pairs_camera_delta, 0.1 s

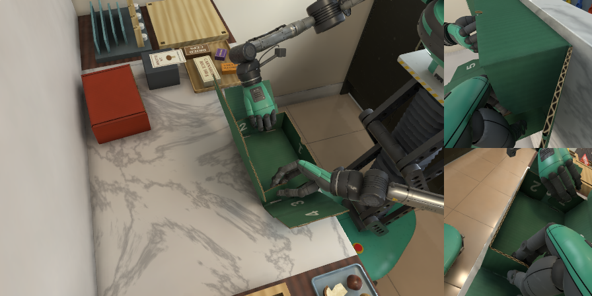R 141 -77 1000, 23 55 80, 25 76 -59, 0, tips 15 40 124, 23 51 125, 5 53 126, -13 54 123, -28 50 110. L 146 109 839, -83 50 25, 29 77 -57, 0, tips 15 -43 121, 19 -55 125, 3 -55 124, -12 -55 123, -28 -53 109. Base. Camera 779, 0 -62 -79

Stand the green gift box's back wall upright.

R: position x=+3 y=+4 z=+7 rotation rx=+0.3 ry=+0.0 rz=+0.1 thumb thumb_x=+3 thumb_y=+32 thumb_z=-17 index index_x=-4 index_y=-18 index_z=-9 middle middle_x=+0 middle_y=-8 middle_z=-4 ring ring_x=+2 ring_y=-7 ring_z=-3 little little_x=+0 little_y=+1 little_z=+0 | L: position x=+3 y=+6 z=+5 rotation rx=-1.5 ry=-4.1 rz=+2.6 thumb thumb_x=+3 thumb_y=-23 thumb_z=-12 index index_x=+0 index_y=+19 index_z=-9 middle middle_x=+1 middle_y=+6 middle_z=-3 ring ring_x=+1 ring_y=+6 ring_z=-3 little little_x=+0 little_y=+0 little_z=+0 | base forward=+0 left=+0 turn_left=+0.0
